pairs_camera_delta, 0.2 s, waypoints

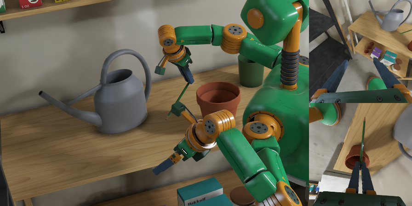R 117 -81 1707, 35 53 77, -67 -44 60, 7. L 35 139 1254, -45 42 79, 60 -52 61, 80. Camera 1110, -9 -84 -53

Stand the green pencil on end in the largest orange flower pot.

R: position x=+21 y=-47 z=-1 rotation rx=+6.3 ry=+2.2 rz=-7.3 grip=-6 | L: position x=+0 y=+0 z=+0 rotation rx=+0.0 ry=+0.0 rz=+0.1
